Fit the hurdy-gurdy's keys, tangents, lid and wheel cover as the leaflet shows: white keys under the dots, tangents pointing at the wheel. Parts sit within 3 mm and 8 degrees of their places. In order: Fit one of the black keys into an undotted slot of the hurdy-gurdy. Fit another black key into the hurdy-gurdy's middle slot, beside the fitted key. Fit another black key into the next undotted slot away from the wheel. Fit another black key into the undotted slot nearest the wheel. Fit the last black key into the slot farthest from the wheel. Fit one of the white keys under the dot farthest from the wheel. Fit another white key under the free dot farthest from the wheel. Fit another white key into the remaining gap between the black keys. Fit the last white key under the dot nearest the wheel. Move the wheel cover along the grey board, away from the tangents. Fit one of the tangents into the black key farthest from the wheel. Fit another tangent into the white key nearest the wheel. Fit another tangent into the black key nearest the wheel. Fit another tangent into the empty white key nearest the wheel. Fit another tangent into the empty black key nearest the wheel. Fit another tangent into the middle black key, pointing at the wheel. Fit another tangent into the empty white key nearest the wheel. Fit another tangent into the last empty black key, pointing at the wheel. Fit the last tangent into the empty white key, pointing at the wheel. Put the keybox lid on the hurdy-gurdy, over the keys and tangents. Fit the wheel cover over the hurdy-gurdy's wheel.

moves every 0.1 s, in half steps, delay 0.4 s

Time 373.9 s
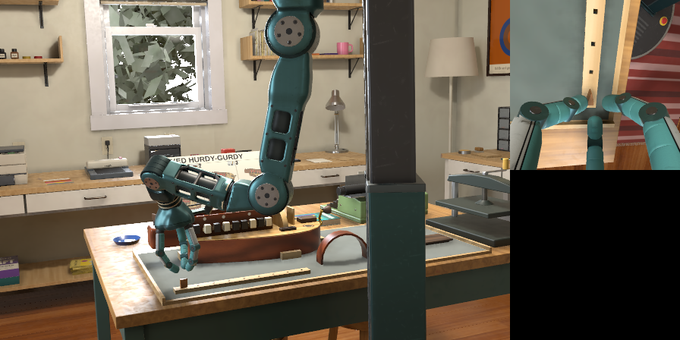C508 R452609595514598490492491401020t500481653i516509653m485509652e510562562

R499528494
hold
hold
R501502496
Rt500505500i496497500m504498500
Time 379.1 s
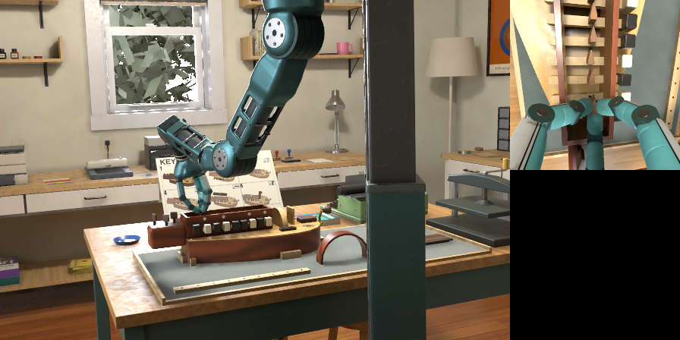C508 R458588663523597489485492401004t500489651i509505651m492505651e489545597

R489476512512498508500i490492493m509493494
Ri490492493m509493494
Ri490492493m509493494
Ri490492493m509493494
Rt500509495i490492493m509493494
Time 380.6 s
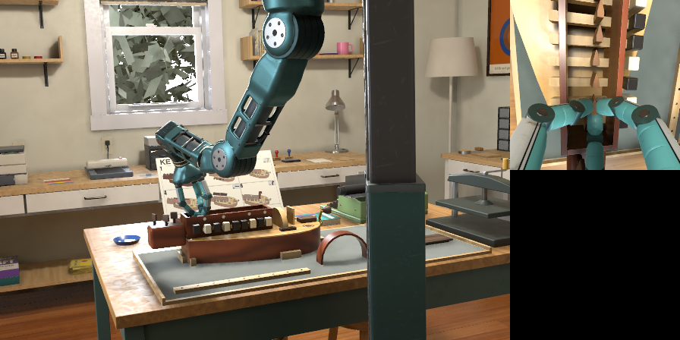C508 R458592664527596490489493401004t500489651i509505651m492505651e488545597

R488472511i490491493m509492494
R489474512i490491493m509492494
R488472514i490491493m509492494
R488470514i490491493m509492494
Ri490491493m509492494
Ri490491493m509492494
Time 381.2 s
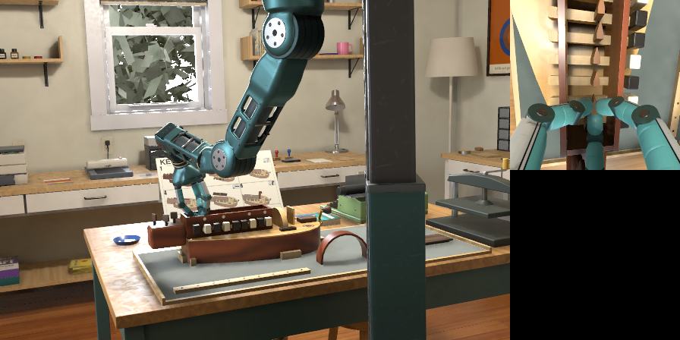C508 R457593664527596490489493401004t500489651i509505651m492505651e488545597

Ri490491493m509492494
Rt500505497i494495496m505495496
R488466511t500501500i499499500m501499500
Rt500499500i501500500m499500500
Rt500499500i501501500m499501500
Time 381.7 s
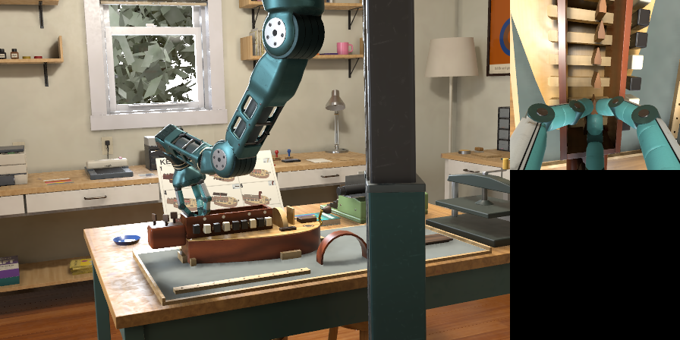C508 R457594664527596490489493401004t500489651i509505651m492505651e488545597

Rt500498500i502501500m498501500
Rt500497500i502501500m497502500
Ri502501500
Rt500497500i503502500
Rm496502501
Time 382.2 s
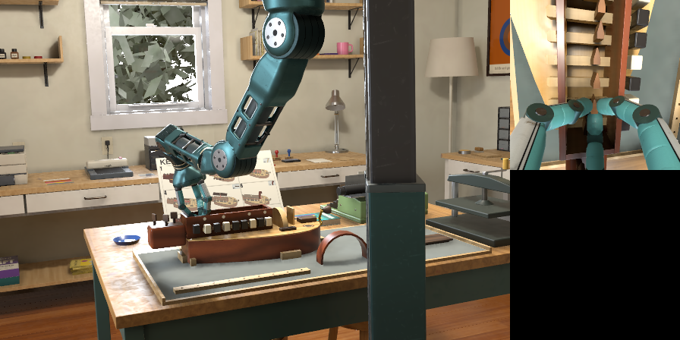C508 R458594663527596490488493401006t500487651i510506651m491505651e489545597

Rt500497501
Rt500496501i504502501m495503501
Ri504502502
R486464513t500496502m494503502
Rt500496502i504503503
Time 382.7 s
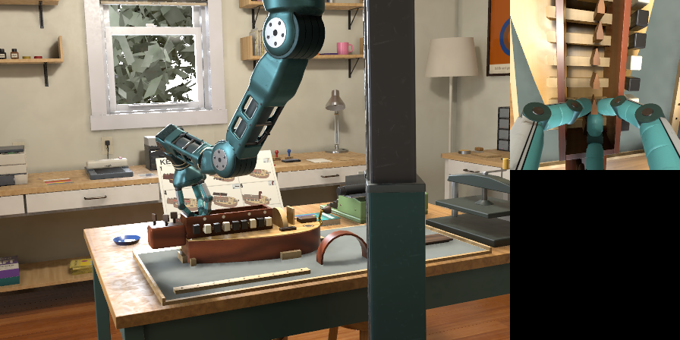C508 R458594663527596490488492401007t500487650i510506650m491505650e489545597

Rt500496502m494503503
hold
Rt500497501i505503502m494503503
R484464513t500492501i510506502m488507502
R485456511t500484501i518510502m481511502
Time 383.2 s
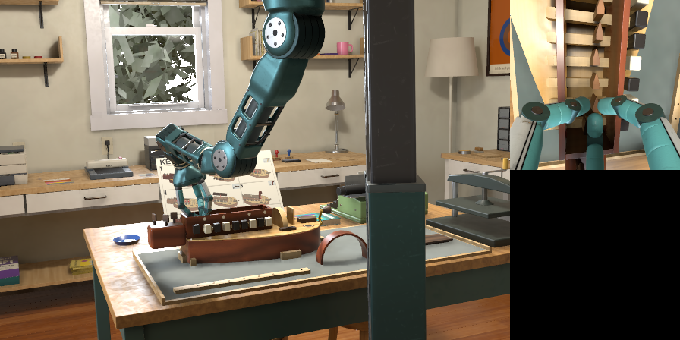C508 R458593663527596490488492401010t500485651i511506651m490506650e489545597

R486446510t500476501i525514502m474515501
R486442510t500470500i530518501m468518500
R484442509513504514500t500466499i535520499m465520498
R484442513517510521500t500470499i512507500m470517498
R484446513518518530500t500476499i497498500m476514498
R487450505517526539500t500505501i491495501m490506500
R490450500515530542500t500515503m511494503
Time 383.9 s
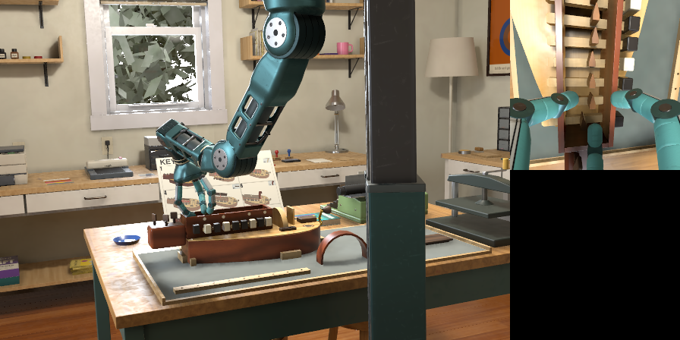C508 R459590663527596489488492401051t500467651i532518652m472516651e489545597

R489456495514532543500t500515502m517490503
R484464491510534546500t500508501m514492502
R481472492505534545500m508495501
R478480492504534544500
R477486491501534544500
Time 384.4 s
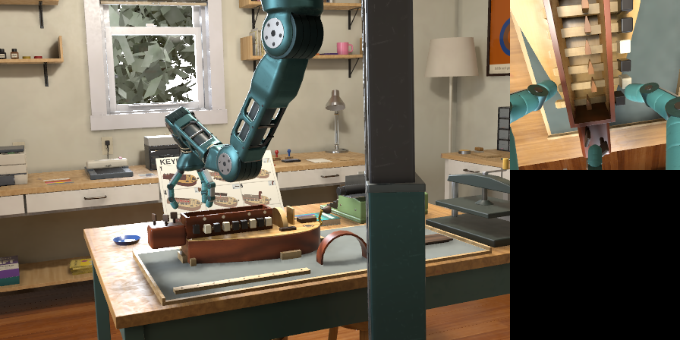C508 R456583663503600493471494404090t500447652i540523652m447531650e493548596

R479490488498530542500
R480494486495524538500
R479498488496520531500
R481502489498512520500
R484506491500506510500
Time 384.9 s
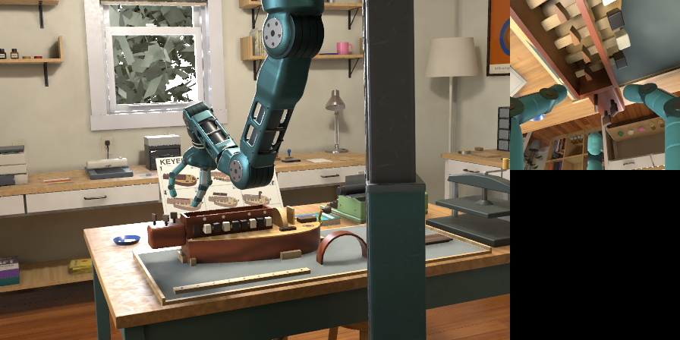C508 R450579661464593500447479418073t500455653i539523652m461522653e500552592

R490512493
R495512497
R499506497
hold
hold
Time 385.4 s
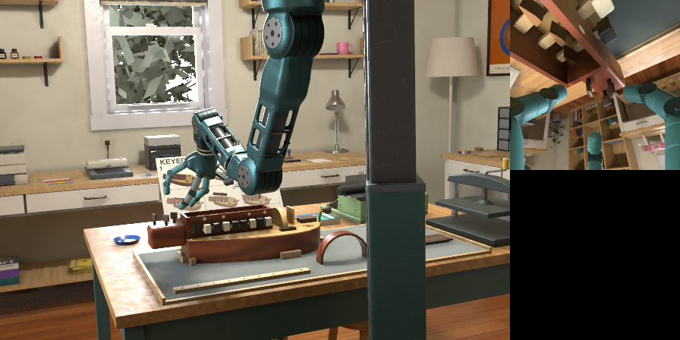C508 R444581658444583503441463428073t500455653i539523652m462522653e504555588

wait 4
R502494497
hold
hold
R498510499
R498524499501502503500
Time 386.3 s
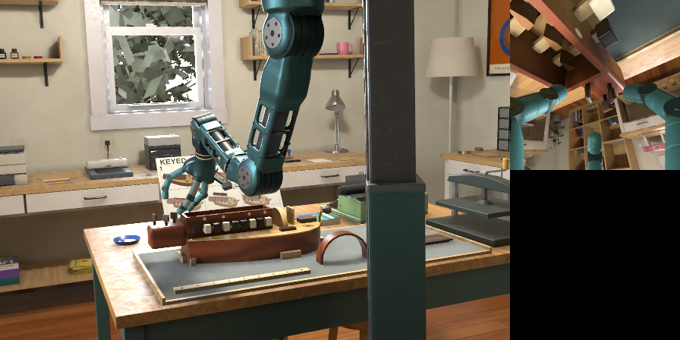C508 R443583658444583503441463428073t500455653i539523652m462522653e504555587

R499526497
R499520497
R501512496
R503506492
R505502486
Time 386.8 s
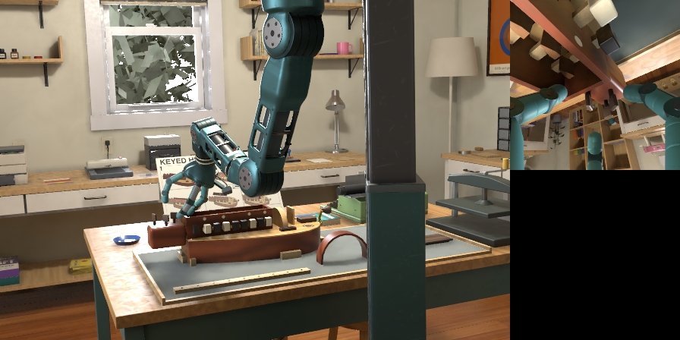C508 R443587658444583503441462429073t500455653i539523652m462522653e504556587

R505498482
R507496483
R505498486
R503498492
hold
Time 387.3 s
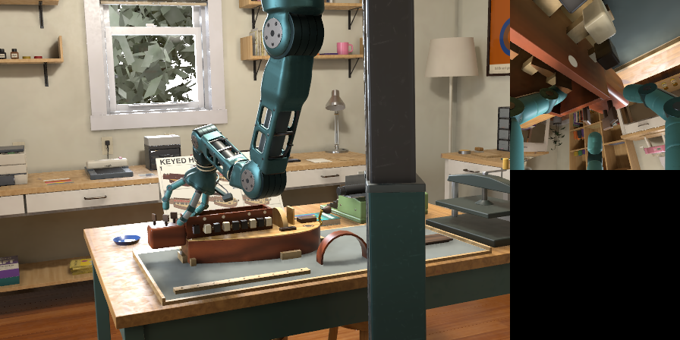C508 R444591657444583503441462429073t500455653i539523652m462522653e506557584

hold
hold
hold
hold
R515494510
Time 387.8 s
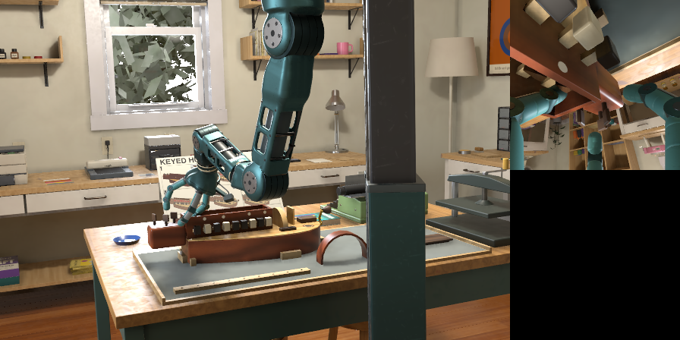C508 R444591655444582503441462429073t500455653i539523652m462522653e507558582

R532492524
R551494528
R562496526
R567496522
R564498517
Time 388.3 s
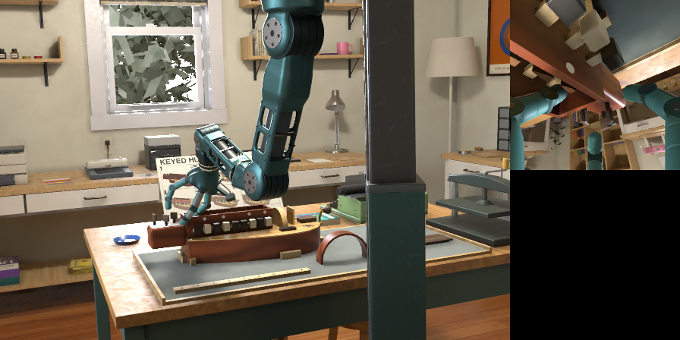C508 R446590656444583503441462429073t500455653i539523652m462522653e507558583

R546502507
R527504499
R515504493
R507502490
hold
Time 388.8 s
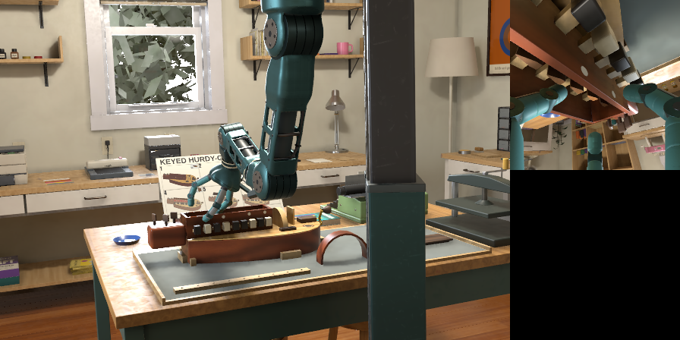C508 R462590663443582503441462429073t500455653i539523652m462522653e512558585

R503500495500500500500
R502500497
hold
R503498499
R515496510
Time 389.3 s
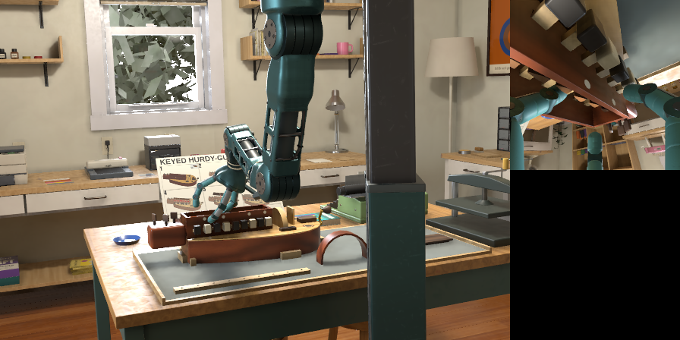C508 R464591662443582503441462429073t500455653i539523652m462522653e514559583

R528492522
R548494526
R562496523
R569498523
R569498523
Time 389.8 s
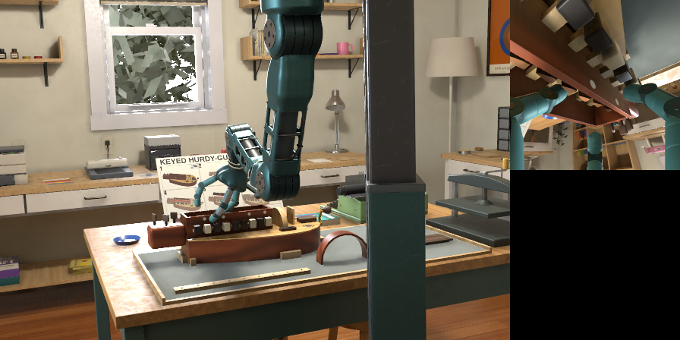C508 R466590664444583503441462429073t500455653i539523652m462522653e514558584

R562500519
R554502513
R535504505
R519504496
R510504490500500500500
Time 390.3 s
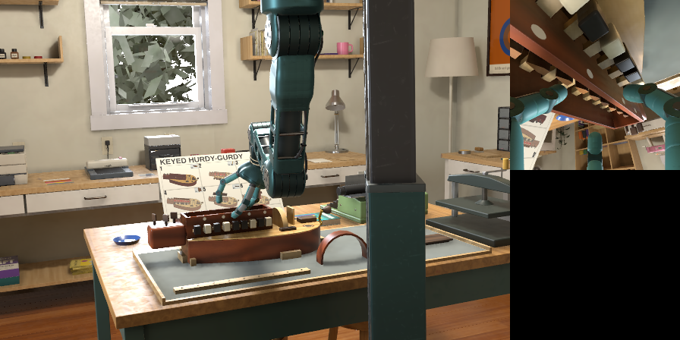C508 R482590671443582503441462429073t500455653i539523652m462522653e519558588

R506502487
hold
hold
hold
R502486501
